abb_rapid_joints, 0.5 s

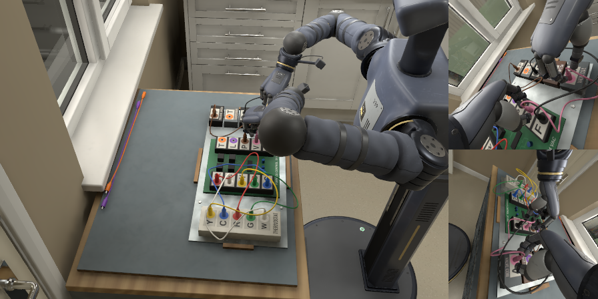R joints 30 71 -31 142 79 -66 1, 352 -182 81, 0 0 -100, 51 86 0, 20, tips 15 29 125, 25 64 125, 6 65 126, -10 40 66, -21 39 59. L joints 112 13 -115 123 57 -55 90, 410 -65 82, 0 0 -100, -82 58 0, 18, tips 15 -30 124, 24 -64 125, 6 -62 124, -10 -41 62, -22 -40 56. Torso joints 631. Base. Camera 444 889 977, 5 -70 -71, -100 -8 1
T_ROB_R: MoveAbsJ [30.5,71.2,-31.5,141.8,79.3,-65.6,1.1], vmax, fine, tool0;
T_ROB_R: g_MoveTo 20.1;
T_ROB_R: Set_thumb [14.8,29.4,124.7];
T_ROB_R: Set_index [24.5,64.3,125.3];
T_ROB_R: Set_middle [6.1,64.7,125.6];
T_ROB_R: Set_ring [-10.0,40.0,65.6];
T_ROB_R: Set_little [-20.9,39.0,58.8];
T_ROB_L: MoveAbsJ [112.1,13.0,-114.7,122.8,56.5,-55.3,90.2], vmax, fine, tool0;
T_ROB_L: g_MoveTo 17.9;
T_ROB_L: Set_thumb [15.1,-30.2,124.1];
T_ROB_L: Set_index [24.5,-64.2,125.2];
T_ROB_L: Set_middle [6.0,-62.1,124.1];
T_ROB_L: Set_ring [-10.1,-40.5,61.7];
T_ROB_L: Set_little [-21.9,-39.6,56.0];
Set_torso [631.4];
Set_base [0.0,0.0,0.0];

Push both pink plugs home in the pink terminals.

T_ROB_R: MoveAbsJ [33.5,72.3,-29.2,139.9,85.0,-67.6,-0.9], vmax, fine, tool0;
T_ROB_R: g_MoveTo 22.8;
T_ROB_R: Set_thumb [14.9,28.0,124.8];
T_ROB_R: Set_index [23.5,65.5,125.3];
T_ROB_R: Set_middle [6.0,65.8,125.7];
T_ROB_R: Set_ring [-10.0,40.6,65.0];
T_ROB_R: Set_little [-21.1,39.2,59.2];
T_ROB_L: MoveAbsJ [115.6,16.2,-114.4,123.8,60.6,-53.6,86.7], vmax, fine, tool0;
T_ROB_L: g_MoveTo 24.4;
T_ROB_L: Set_thumb [15.1,-27.6,124.6];
T_ROB_L: Set_index [23.5,-65.2,125.2];
T_ROB_L: Set_middle [6.9,-69.8,125.2];
T_ROB_L: Set_ring [-10.1,-40.5,65.5];
T_ROB_L: Set_little [-20.7,-39.2,59.7];
Set_base [0.1,0.0,0.0];
